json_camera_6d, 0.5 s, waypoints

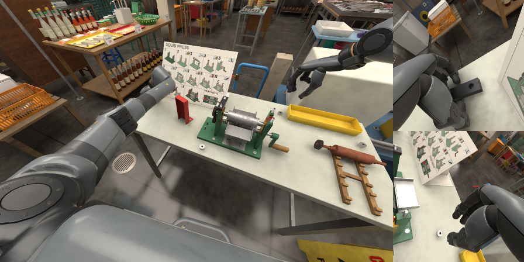R 363 -142 470, 0 64 77, -36 -72 60, 26, tips 17 26 124, 25 68 125, 6 68 124, -13 40 66. L -280 -186 821, -3 64 77, 97 21 -14, 20, tips 17 -21 108, 26 -71 109, 6 -44 75, -13 -40 67. Base. Head 14 50. Camera 1310, 0 -64 -77
{"right": {"position": [0.363, -0.142, 0.470], "rotation": [-0.935, 0.276, -0.224, -0.356, -0.717, 0.599], "gripper": 0.026, "thumb": [0.017, 0.026, 0.124], "index": [0.025, 0.068, 0.125], "middle": [0.006, 0.068, 0.124], "ring": [-0.013, 0.040, 0.066]}, "left": {"position": [-0.280, -0.186, 0.821], "rotation": [0.253, -0.741, 0.622, 0.967, 0.211, -0.142], "gripper": 0.020, "thumb": [0.017, -0.021, 0.108], "index": [0.026, -0.071, 0.109], "middle": [0.006, -0.044, 0.075], "ring": [-0.013, -0.040, 0.067]}, "base": [0.000, 0.000, 0.000], "head": [0.250, 0.875]}

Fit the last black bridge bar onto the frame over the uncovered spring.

{"right": {"position": [0.362, -0.142, 0.471], "rotation": [-0.935, 0.276, -0.224, -0.356, -0.717, 0.600], "gripper": 0.026, "thumb": [0.017, 0.025, 0.124], "index": [0.025, 0.068, 0.125], "middle": [0.006, 0.067, 0.124], "ring": [-0.013, 0.040, 0.066]}, "left": {"position": [-0.280, -0.186, 0.822], "rotation": [0.253, -0.741, 0.622, 0.967, 0.211, -0.141], "gripper": 0.006, "thumb": [0.018, -0.032, 0.106], "index": [0.026, -0.060, 0.106], "middle": [0.006, -0.044, 0.072], "ring": [-0.013, -0.040, 0.064]}, "base": [0.000, 0.000, 0.000], "head": [0.250, 0.875]}
